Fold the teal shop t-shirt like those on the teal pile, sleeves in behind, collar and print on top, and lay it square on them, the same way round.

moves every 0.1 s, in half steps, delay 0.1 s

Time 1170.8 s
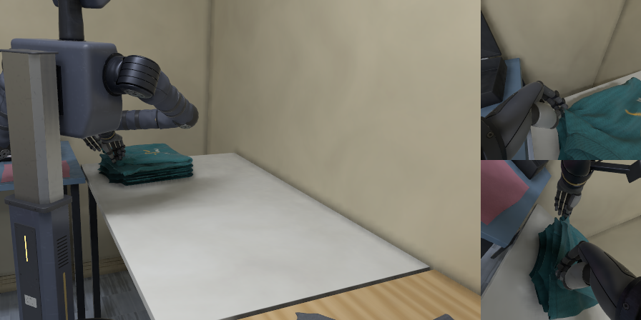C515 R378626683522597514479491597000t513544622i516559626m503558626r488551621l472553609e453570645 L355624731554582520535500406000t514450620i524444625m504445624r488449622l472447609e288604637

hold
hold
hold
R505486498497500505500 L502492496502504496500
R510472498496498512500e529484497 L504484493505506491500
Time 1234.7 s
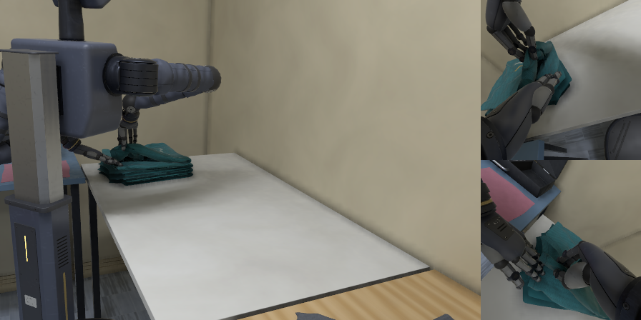C515 R388613686500600500460500592000t519543623i525559627m504557626r487552621l472552610e472537646 L365638668520597485419508443030t555396575i527356596m505346602r482355597l461379587e292603598

hold
hold
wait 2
L496496498
L494488495m498502502e493496501
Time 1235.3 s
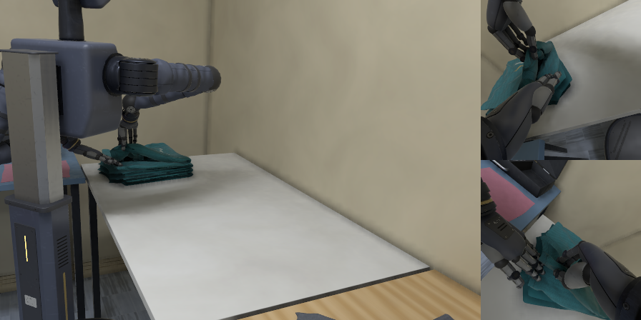C515 R388613686500600500460500592000t519543623i525559627m504557626r487552621l472552610e472537646 L365638669520597485419508443030t555396575i527356596m505346602r482355598l461379587e292603598

L489488490e487492495
L485488485m500501500e487488486
L478488482m501499499r501499499e496488473
L472488481r502498498e496486469
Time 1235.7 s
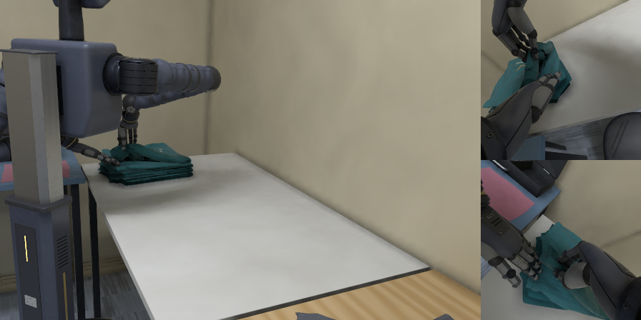C515 R388613687500600499460501592000t519543623i525559627m504557626r487552621l472552610e472537646 L363636667520597484419507442029t555396575i527356596m503348604r480357600l461379587e290601596

L471490483m501499499e497486467
L470488484e491482473
L469488486
L469490491
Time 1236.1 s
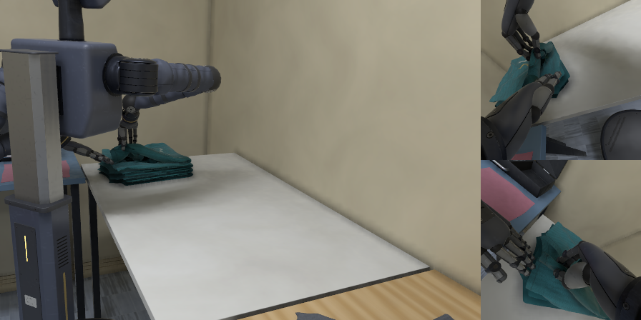C515 R388613686500600499460501592000t519543623i525559627m504557626r487552621l472552610e472537646 L357633663520597484419507442030t555396575i527356596m504347602r482355598l461379587e289598589

L470492493
L471492496
L476492499
L480494499
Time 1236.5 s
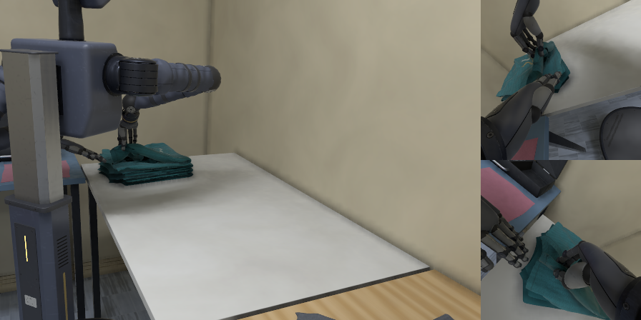C515 R388613686500600499460501592000t519543623i525559627m504557626r487552621l472552610e472537646 L350631661520597484419507442030t555396575i527356596m504347602r482355598l461378587e285594587

L489496499
hold
hold
hold
R501502498
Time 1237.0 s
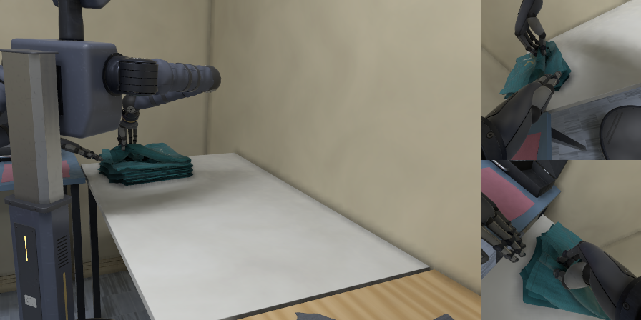C515 R388613686500600499460501592000t519543623i525559627m504557626r487552621l472552610e472537646 L348630661520597484419507442030t555396575i527356596m504347602r482355598l461378587e283593586

R502506496
R503510495
R503510495
R503510495
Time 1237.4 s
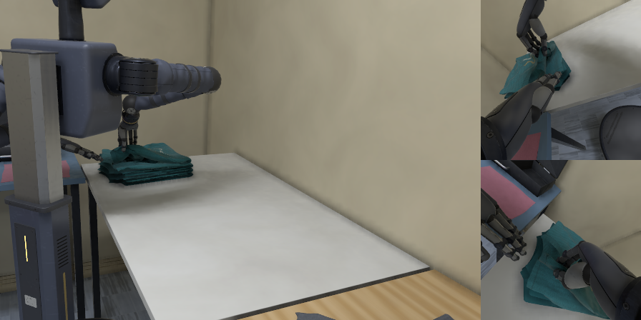C515 R388614686500600500460501592000t519543623i525559627m504557626r487552621l472552610e472538646 L348630661520597484419507442030t555396575i527356596m504347602r482355598l461378587e283593586

R503510495
R502510496
R502510496
R502510496
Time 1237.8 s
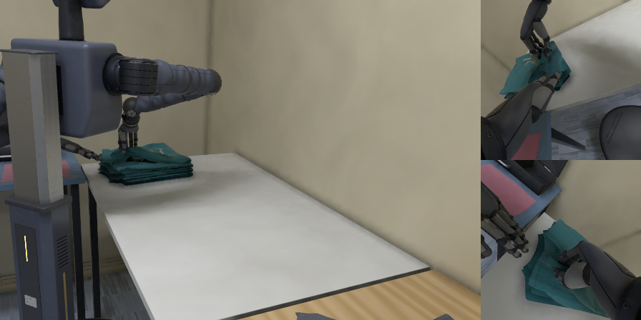C515 R389616685500600500460501592000t519543623i525559627m504557626r487552621l472552610e473539645 L348630661520597484419507442030t555396575i527356596m504347602r482355598l461378587e283593586

R503512495
R503512495
R500512496
R500510496
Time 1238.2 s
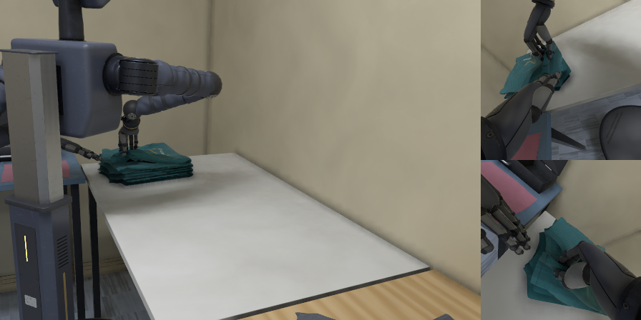C515 R389619684500600499460501592000t519543623i525559627m504557626r487552621l472552610e473542645 L348630661520597484419507442030t555396575i527356596m504347602r482355598l461378587e283593586

R502510496
R502510496
R501512498
R501512498
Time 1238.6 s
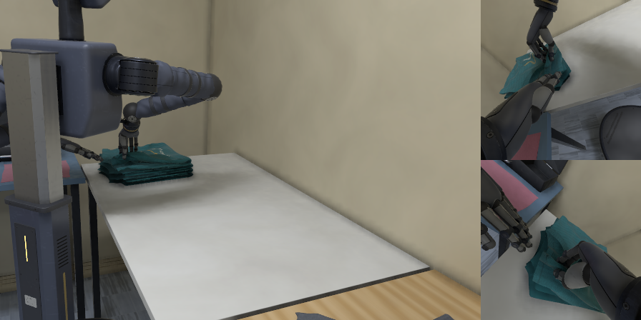C515 R389621683500600499460501592000t519543623i525559627m504557626r487552621l472552610e473543644 L348630661520597484419507442030t555396575i527356596m504347602r482355598l461378587e283593586

R499510497
R499510497
R502512496
R502512496
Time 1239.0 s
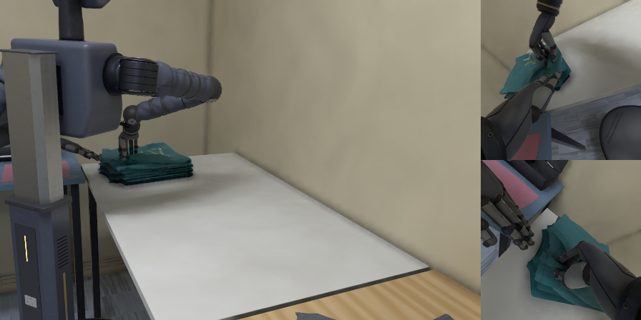C515 R389623683500600500460501592000t519543623i525559627m504557626r487552621l472552610e473545644 L348630661520597484419507442030t555396575i527356596m504347602r482355598l461378587e283593586

R501512498e497504501
R501510498e497504501
R501510498e498508499
R499510497e498508499
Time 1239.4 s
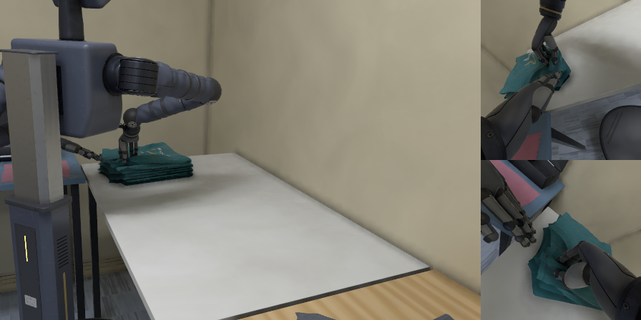C515 R389626682500600500460500592000t519543623i525559627m504557626r487552621l472552610e473547644 L348630661520597484419507442030t555396575i527356596m504347602r482355598l461378587e283593586

R501508498e498506499
Re500500500
hold
hold
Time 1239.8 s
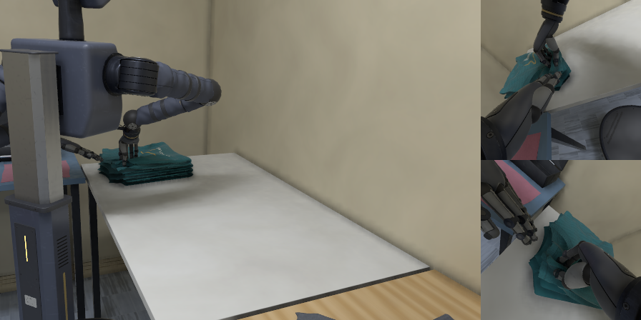C515 R390627682500600499460501592000t519543623i525559627m504557626r487552621l472552610e473548644 L348630661520597484419507442030t555396575i527356596m504347602r482355598l461378587e283593586

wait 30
Rt500523489i495480492m500491495r501498499l500501500
Rt498508497i496489496m500496498r501502500l500505500
Rt497495501i498497498m500501499r501506500l500506500
Rt497492502i500499499m500502500r500506500
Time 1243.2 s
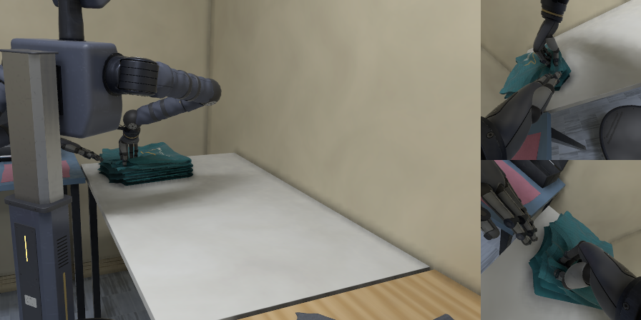C515 R390627682500600499460501592001t518543623i521559627m504557626r487554622l472555610e473548644 L348630661520597484419507442030t555396575i527356596m504347602r482355598l461378587e283593586

Rt497492502i500500499m500501499r500505500l500505500
Rt498493501i500501499m500502499r500503500l500505500
Rt499495500i500503500m500503500r500504500l500506500
Rt500498499
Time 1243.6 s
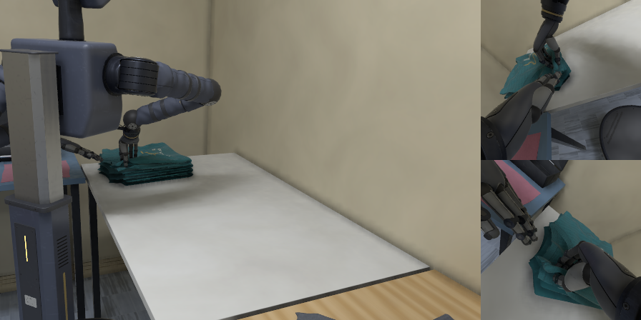C515 R390627682500600499460501592011t515533625i521559625m504559625r488560621l472561610e473548644 L348630661520597484419507442030t555396575i527356596m504347602r482355598l461378587e283593586

hold
Rt500499500i500503500m500502500r500502500l500502500
Rt500497500i500504500m500504500r500503500l500503500
hold
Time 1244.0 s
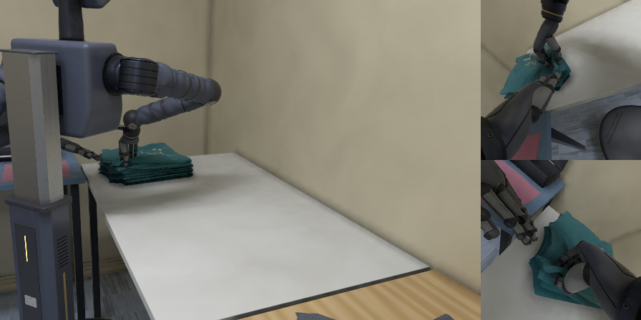C515 R390627682500600499460501592016t515531624i521562625m504562625r488563621l472565610e473548644 L348630661520597484419507442030t555396575i527356596m504347602r482355598l461378587e283593586

hold
Rt500497500i500502500m500502500r500502500l500503500
Rt500496500i500504500m500503500r500504500l500504500
Ri500503500m500503500r500503500
hold
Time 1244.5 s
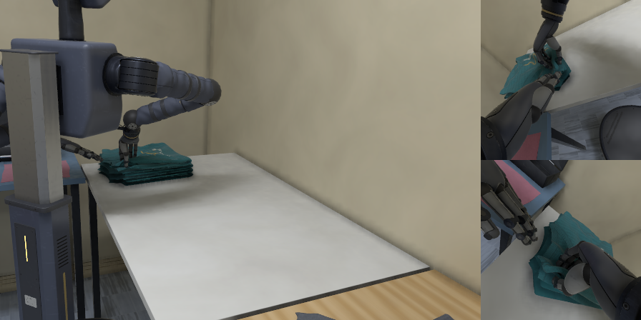C515 R390627682500600500460501592024t514527624i521566625m504566625r487567621l472569610e473548644 L348630661520597484419507442030t555396575i527356596m504347602r482355598l461378587e283593586

Rt501498500i500502500m500503500r500502500l500502500
Rt501497500i500504500m500504500r500504500l500503500
Ri500503500r500503500
hold
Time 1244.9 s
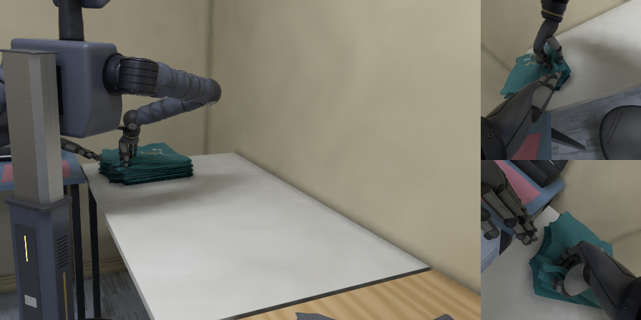C515 R390627682500600500460501592032t515524624i521571625m504571625r487571621l472573610e473548644 L348630661520597484419507442030t555396575i527356596m504347602r482355598l461378587e283593586

Rt500497500i500502500m500502500r500502500l500503500
Rt500496500i500503500m500503500r500504500l500504500
Rm500503500r500503500
hold
Rt500498500i500502500m500503500r500502500l500502500
Rt500496500i500504500m500504500r500503500l500504500
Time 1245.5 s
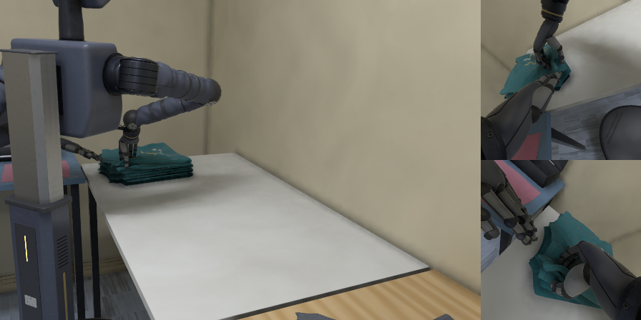C515 R390627682500600500460501592040t515519624i521574625m504574625r487575621l472577610e473548644 L348630661520597484419507442030t555396575i527356596m504347602r482355598l461378587e283593586

Rr500503500
hold
Rt500498500i500502500m500502500r500502500l500501500
Rt500497500i500503500m500504500r500504500l500503500
Rm500503500
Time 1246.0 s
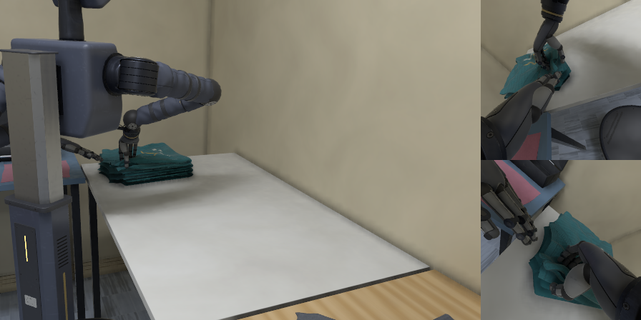C515 R390627682500600500460501592048t515515624i521578625m504578625r487578621l472581610e473548644 L348630661520597484419507442030t555396575i527356596m504347602r482355598l461378587e283593586

hold
Rt500498500i500502500m500502500r500502500l500501500
Rt500496500i500504500m500504500r500504500l500503500
Rr500503500
hold
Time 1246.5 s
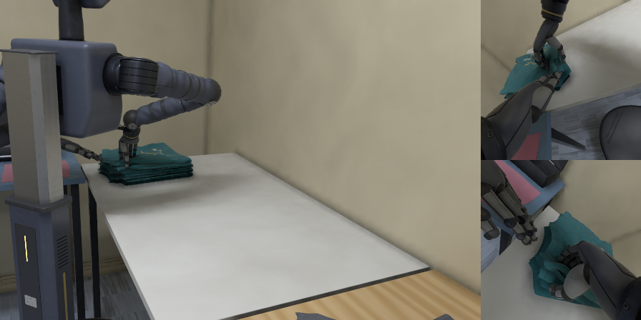C515 R390627682500600500460501592056t515512624i521582625m504582625r487583621l472585610e473548644 L348630661520597484419507442030t555396575i527356596m504347602r482355598l461378587e283593586

R500498500
R500488500
R500474500502502501500t500498500i500502500m500502500r500502500l500502500
R500464500
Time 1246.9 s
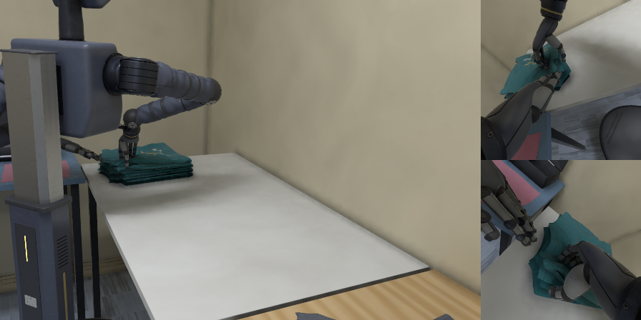C515 R389625682500600500460500592060t515509624i521584625m504584625r487585621l472587610e473547644 L348630661520597484419507442030t555396575i527356596m504347602r482355598l461378587e283593586

R502462501500502500500
R500460500500504500500t500498500i500502500m500502500r500502500l500501500
R502458501500506500500e497470505
R500458500500508500500t500497500i499503500m500503500r500503500l500502499
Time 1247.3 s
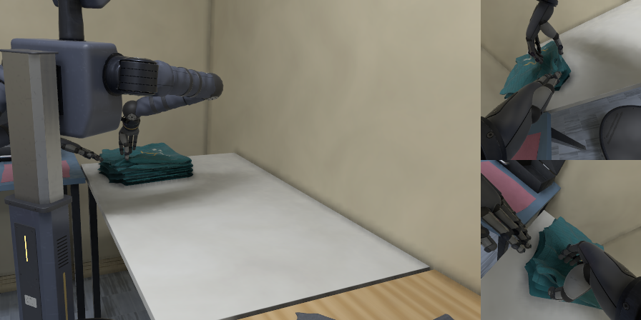C515 R390617682500600500463499593065t515507624i522587625m504587625r487587621l472589609e474543644 L348630661520597484419507442030t555396575i527356596m504347602r482355598l461378587e283593586

R499458502500512500500m500502500r500502500
R500460500500516500500t500497500i500503500m500503500r500503500l500504499
R502460501500520500500
R500462500500524500500t500497500i500503500m500503500r500503500l499506498
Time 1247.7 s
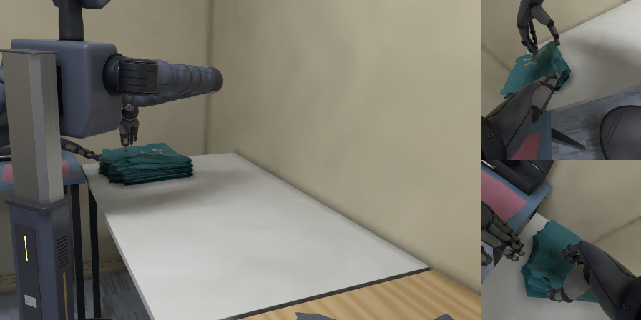C515 R390608683500600501472499596071t515504624i521590626m504590625r487590621l473589609e474538645 L348630661520597484419507442030t555396575i527356596m504347602r482355598l461378587e283593586

R500462500500526500500i500502500l500504499
R500462500500528500500t500497500i500503500m500503500r500503500l500504498e485478512
R501460503500530500500m500502500l500502499
R500458500498530499500t500497500i500503500m500503500r500503500l500503499
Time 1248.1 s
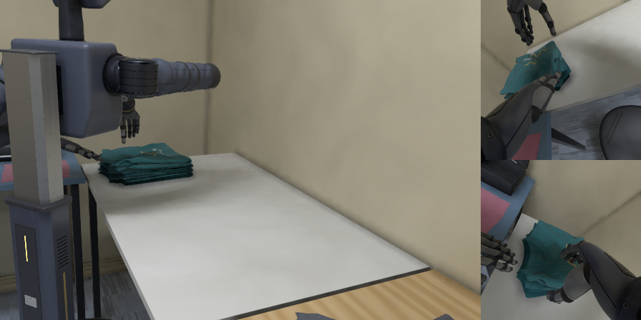C515 R390600683499600501492499600077t515501624i521593626m504593625r487593621l473594607e472534646 L348630661520597484419507442030t555396575i527356596m504347602r482355598l461378587e283593586

R500458500498528499500l500501500
R500458500501526498500t500497500i500503500m500503500r500503500l500502499
R501458503501526498500i500501500
R501458503500526500500t500497500i500502500m500503500r500503500l500503499
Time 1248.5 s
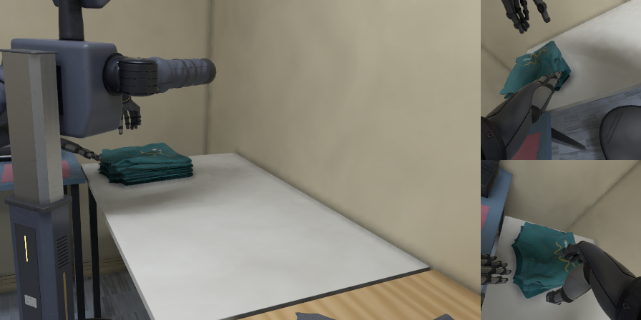C515 R390591683500600501513499599084t515498624i521597626m504596625r487597622l473596607e467531649 L348630661520597484419507442030t555396575i527356596m504347602r482355598l461378587e283593586

R499458502500524500500
R500460500500524500500t501497500i500503500m500503500r500503500l499504498e482474509
R500462500500522500500l500502499
R501462503500522500500t500497500i500503500m500503500r500503500l500502499
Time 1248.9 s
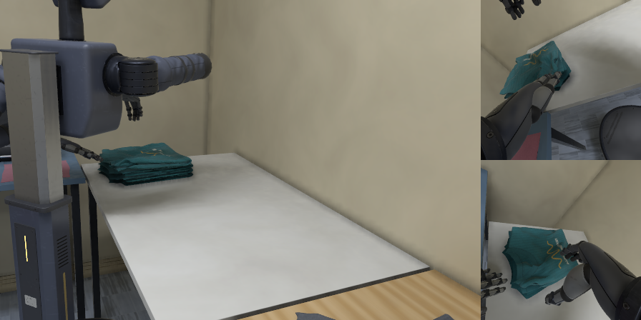C515 R390582683500600501531499595090t515494624i521600626m504599625r487600622l472600605e463526651 L348630661520597484419507442030t555396575i527356596m504347602r482355598l461378587e283593586

R499464502498522499500
R502468501498520499500t500498500i500502500m500503500r500503500l500502499e482468504
R502470501500518500500e484454501
R500472500500516500500t500498499i500502499m501503500r501503500l500502499e485452499
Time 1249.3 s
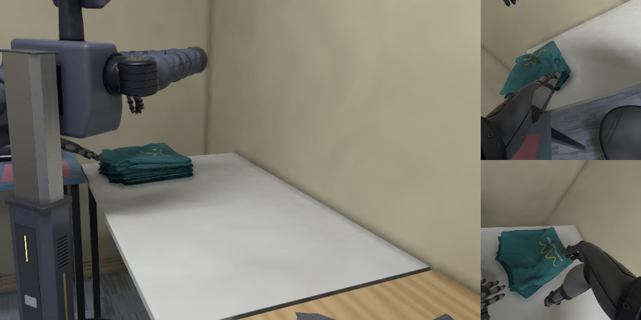C515 R390575683500600500545500589096t515491624i521602625m503603625r487603622l472602604e460521652 L348630661520597484419507442030t555396575i527356596m504347602r482355598l461378587e283593586

R500472500500516500500e480458499
R499476502500514500500t500497499i500504498m500503500r500502500l500502499e485468499
R499480502500512500500e488472498
R502488501500508500500r500501500e492480498
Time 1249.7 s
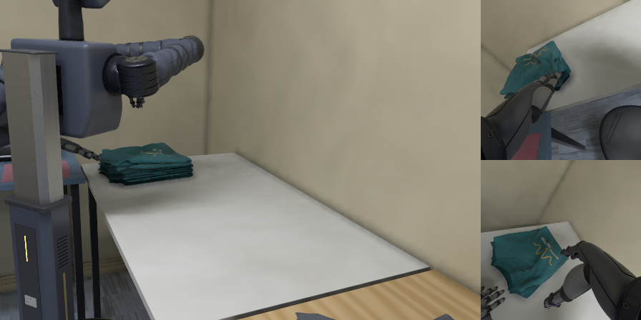C515 R390570684500600500554500584096t515488623i521601626m504606625r488606622l472604603e456512652 L348630661520597484419507442030t555396575i527356596m504347602r482355598l461378587e283593586

hold
hold
R500500500
hold
hold
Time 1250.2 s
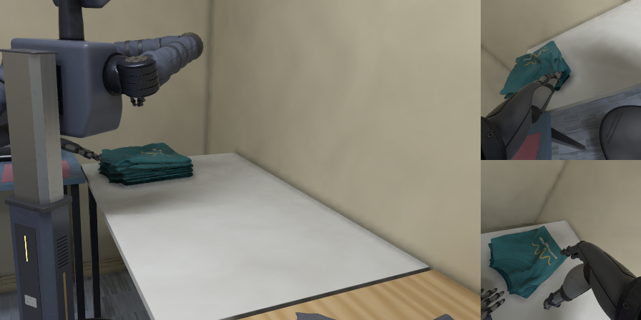C515 R390569684500600500557500582096t515488623i521601626m504606625r488607622l472604602e455510652 L348630661520597484419507442030t555396575i527356596m504347602r482355598l461378587e283592586

hold
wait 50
L494496511502502501500
L489492521504504502500
L486488531505506503500
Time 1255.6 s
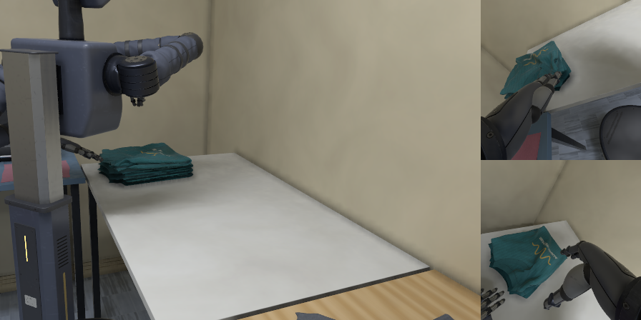C515 R390569684500600500557500582096t515488623i521602625m504606625r488607622l472604602e455510652 L347630662519597485419507442030t555396575i527356596m504347602r482355598l461378587e282593587

L487488538506506501500
L487490543506508501500
L486492545506508501500
L489492548508508502500
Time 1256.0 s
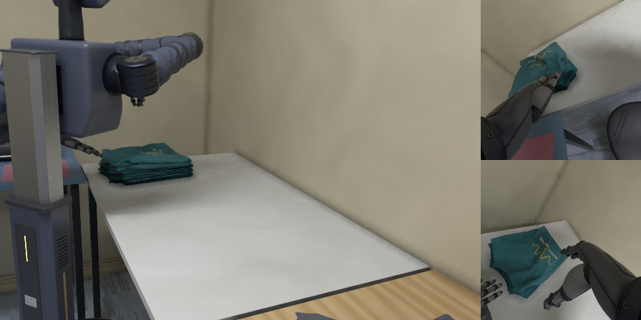C515 R390569684500600500557500582096t515488623i521602625m504606625r488607622l472604602e455510652 L344628670518598488416508447030t555396575i527356596m504347602r482355598l461378587e279595595

L489494551510510503500
L491496552510510503500e484506557
L493498553510508503500
L496502552510508503500
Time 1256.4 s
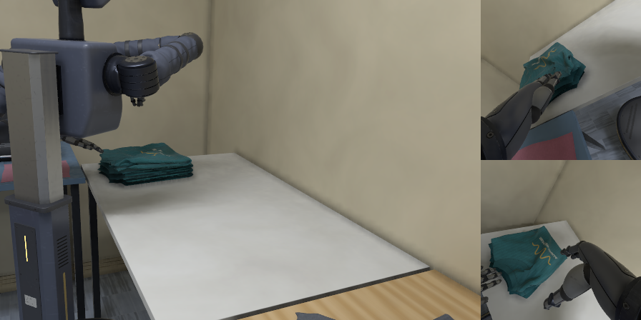C515 R390569684500600500557500582096t515488623i521602625m504606625r488607622l472604602e455510652 L342626680515599493412510453030t555396575i527356596m504347602r482355598l461378587e276597607

L500506552511508501500
L504510549509508500500
L507512547508508502500
L509514543508506502500
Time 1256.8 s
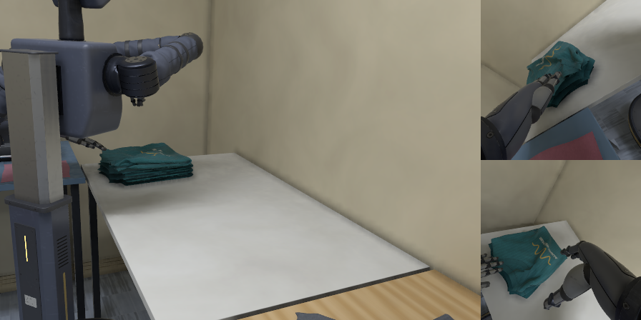C515 R390569684500600501557500582096t515488623i521602625m504606625r488607622l472604602e455510652 L341628692514599499409512459030t555396575i527356596m504347602r482355598l461378587e276598617

L509514539509506500500
L508514533507504499500
L507512526504504500500
L505506516
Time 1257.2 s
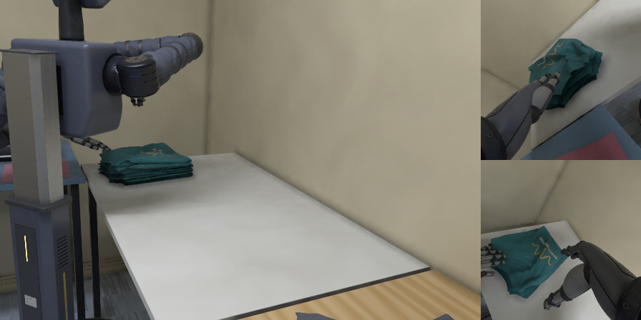C515 R390569684500600500557500582096t515488623i521602625m504606625r488607622l472604602e455510652 L343631700513599503408514464030t555396575i527356596m504347602r482355598l461378587e278600624

L502502505
hold
hold
hold
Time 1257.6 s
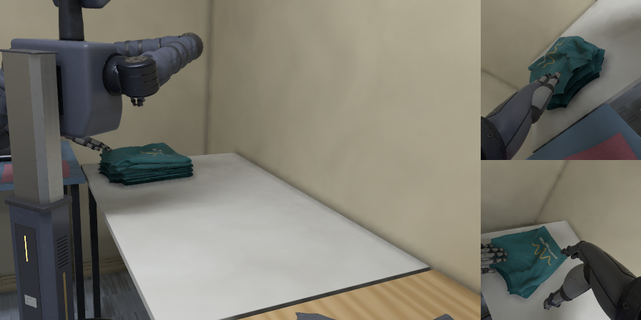C515 R390569684500600500557500582096t515488623i521602625m504606625r488607622l472604602e455510652 L344632703513599504407514465030t555396575i527356596m504347602r482355598l461378587e279600626

hold
L500502500502500501500
L501506498
L501508498503500499500
L500510500
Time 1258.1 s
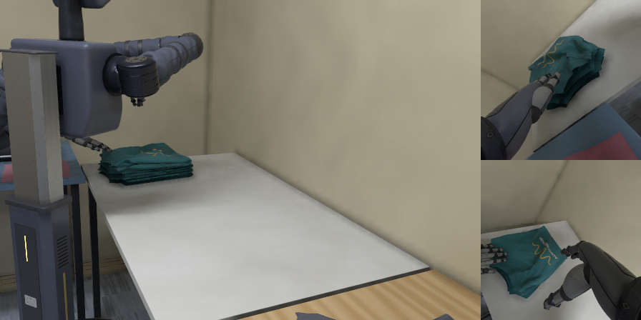C515 R390569684500600500557500582096t515488623i521603625m504606625r488607622l472604602e455510652 L344632702513599505407514465030t555396575i527356596m504347602r482355598l461378587e279600626

L500510500
L501512498
L500510500
L500508500
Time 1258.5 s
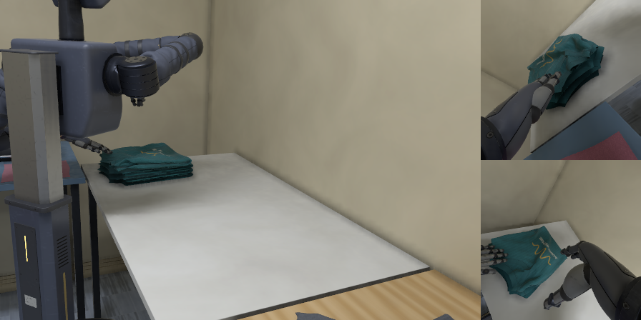C515 R390569684500600500557500582096t515488623i521603625m504606625r488607622l472604602e455510652 L344634702513599506407514465030t555396575i527356596m504347602r482355598l461378587e279601624

L500506500
L500506500
L500506500
L500506500
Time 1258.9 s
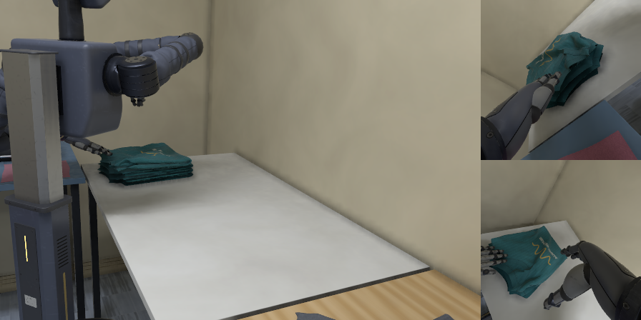C515 R390569684500600500557500582096t515488623i521603625m504606625r488607622l472604602e455510652 L344636703513599506407514465030t555396575i527356596m504347602r482355598l461378587e280601624

L500506500
L501504498
L501504498
L500504500
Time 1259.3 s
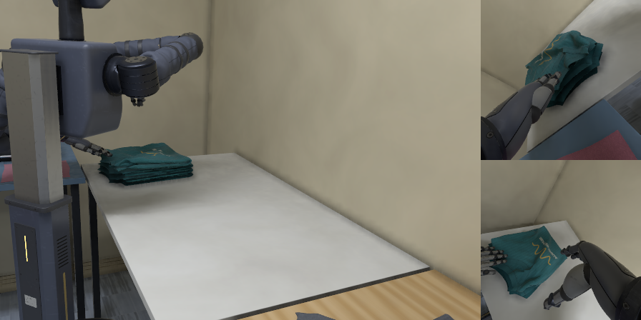C515 R390569684500600500557500582096t515488623i521603625m504606625r488607622l472604602e455510652 L344637703513599506407514465030t555396575i527356596m504347602r482355598l461378587e280601624

L500506500
L500504500
L500504500
L500504500
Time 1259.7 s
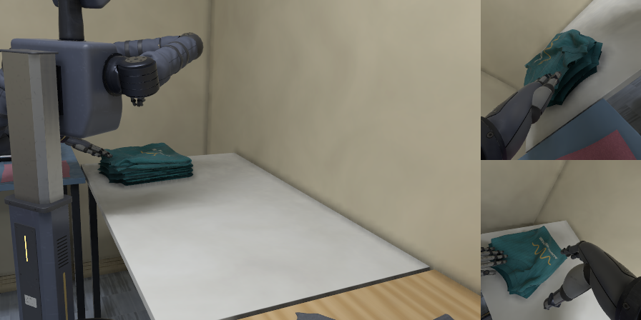C515 R390569684500600500557500582096t515488623i521603625m504606625r488607622l472604602e455510652 L344638702513599506407514465030t555396575i527356596m504347602r482355598l461378587e280601624

L500504500
L500504500
L500506500
L500506500
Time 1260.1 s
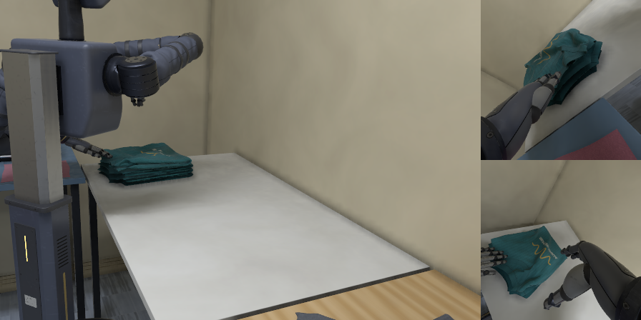C515 R390569684500600500557500582096t515488623i521603625m504606625r488607622l472604602e455510652 L344639703513599506407515465030t555396575i527356596m504347601r482355598l461378587e280601624

hold
L501502498
hold
Lm500501502
Lm501501502
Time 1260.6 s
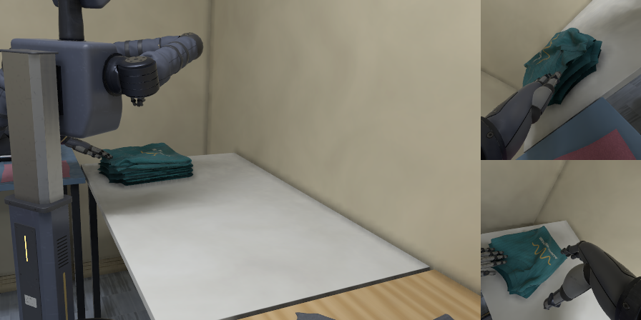C515 R390569684500600500557500582096t515488623i521604625m504606625r488607622l472604602e455510652 L344640702514599506407515465030t555396575i527356596m504346601r482355597l461378587e281601623

hold
hold
hold
hold
hold
Lm501502502
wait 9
Lm500502501
hold
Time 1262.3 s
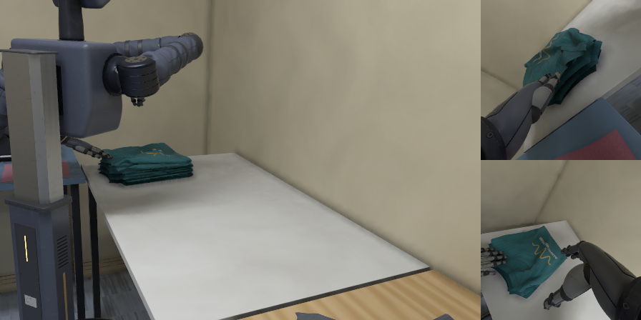C515 R390569684500600500557500582096t515488623i521604625m504606625r488607622l472604602e455510652 L344640702514599506407515465030t555396575i527356596m504347602r482355597l461378587e281601623

hold
Lm500501502
hold
hold
hold
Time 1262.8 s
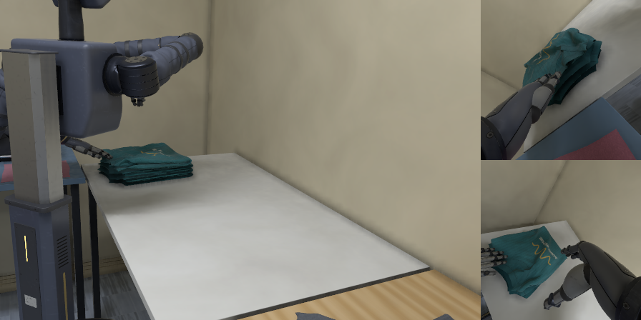C515 R390569684500600500557500582096t515488623i521604625m504606625r488607622l472604602e455510652 L344640702514599506407515465030t555396575i527356596m504347602r482355597l461378587e281601623

Ll499497496
hold
Ll499498498
Ll500498498
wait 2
